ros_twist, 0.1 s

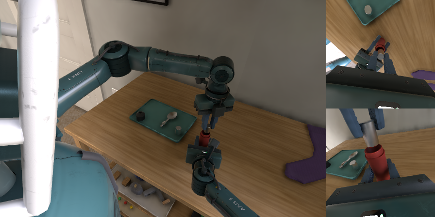R 538 23 44, 79 55 -25, 57 -82 0, 35. L 526 12 140, 0 0 -100, 86 -51 0, 19. Base. Camera 91 -214 593, 54 55 -64, 73 -68 2

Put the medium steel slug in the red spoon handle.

right_twist: {linear: {x: 0.000, y: 0.000, z: 0.000}, angular: {x: 0.00, y: 0.00, z: 0.00}}
right_gripper: {position: 0.025}
left_twist: {linear: {x: 0.000, y: 0.003, z: -0.006}, angular: {x: 0.00, y: 0.00, z: 0.00}}
left_gripper: {position: 0.000}
cmd_vel: {linear: {x: 0.000, y: 0.000}, angular: {z: 0.00}}
